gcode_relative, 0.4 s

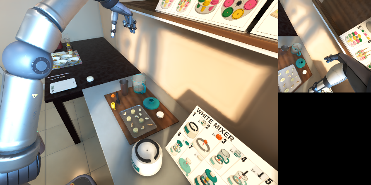R 546 -38 570, 0 0 -100, 100 0 0, 81, tips 13 -11 103, 20 89 104, 5 90 105, -8 34 56. Base. Camera 197 -508 726, 53 58 -62, 73 -68 -1

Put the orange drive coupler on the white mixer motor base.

G91 G1 X0.4 Y1.7 Z-0.2 A0.1 B-0.1 C0.0 S80.6
M100 (base) 36.0 54.5 2.0
